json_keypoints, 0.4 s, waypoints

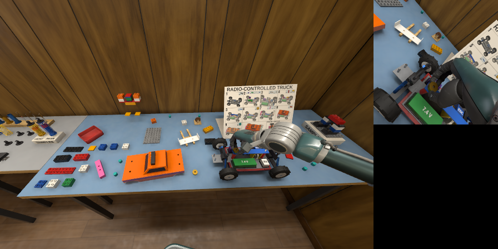R 510 -135 932, 2 2 -100, 85 52 3, 16, tips 14 32 124, 23 63 125, 6 62 125, -10 43 56, -22 42 51. Base. Camera 134 13 1393, 72 16 -67, 21 -98 0
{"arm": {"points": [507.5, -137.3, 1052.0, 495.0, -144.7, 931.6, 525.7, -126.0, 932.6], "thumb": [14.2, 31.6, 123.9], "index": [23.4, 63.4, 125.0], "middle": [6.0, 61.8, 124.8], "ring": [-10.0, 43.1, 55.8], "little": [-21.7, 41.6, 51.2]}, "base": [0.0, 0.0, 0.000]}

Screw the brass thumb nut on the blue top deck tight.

{"arm": {"points": [506.4, -132.9, 1051.3, 499.8, -131.8, 931.0, 520.9, -135.4, 931.7], "thumb": [17.7, 47.6, 118.9], "index": [22.3, 56.3, 123.3], "middle": [6.3, 54.7, 122.2], "ring": [-10.2, 43.5, 55.5], "little": [-21.3, 41.5, 51.2]}, "base": [-0.1, 0.0, 0.000]}
